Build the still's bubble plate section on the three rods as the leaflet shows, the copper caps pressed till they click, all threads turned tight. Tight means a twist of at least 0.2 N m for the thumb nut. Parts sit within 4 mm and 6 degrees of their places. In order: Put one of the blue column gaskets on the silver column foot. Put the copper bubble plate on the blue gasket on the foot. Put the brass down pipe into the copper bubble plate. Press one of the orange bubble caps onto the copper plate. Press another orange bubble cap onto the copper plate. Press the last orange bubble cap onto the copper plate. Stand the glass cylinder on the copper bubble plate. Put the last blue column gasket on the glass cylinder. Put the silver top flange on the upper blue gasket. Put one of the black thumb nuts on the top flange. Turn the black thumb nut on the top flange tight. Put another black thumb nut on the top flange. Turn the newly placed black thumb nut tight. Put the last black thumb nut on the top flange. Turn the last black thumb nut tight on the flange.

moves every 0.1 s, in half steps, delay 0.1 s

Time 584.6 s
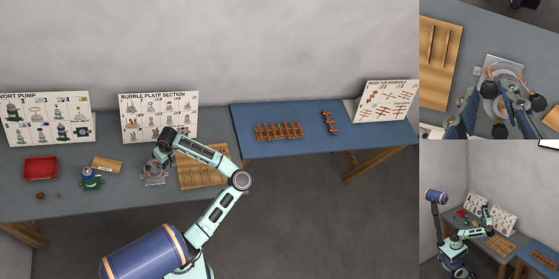C560 R502851405500600500427500432034e581794367

R501500499500500500482
hold
hold
hold
hold
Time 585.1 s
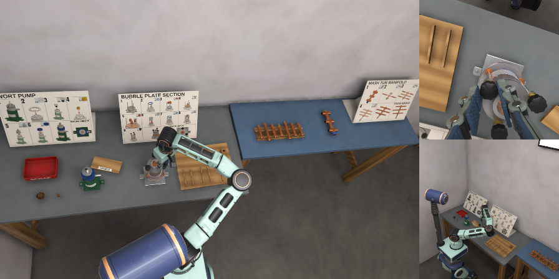C560 R502851404500600500427500432026e581793367

hold
hold
hold
R500502500500516500500
R500502500500536500500
R500504500500566500500e500486494
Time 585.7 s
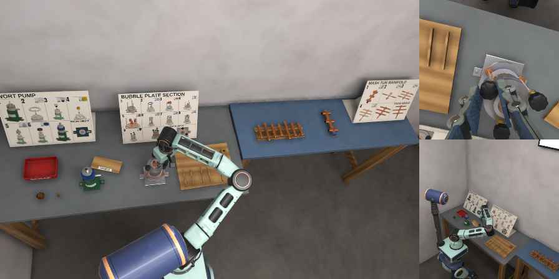C560 R502851404500600500421500439025e581793367

R500504500500594500500
R500504500500606500500e500472489
R500504500500608500500
R500504500500608500500
R500504500500610500500e493464487
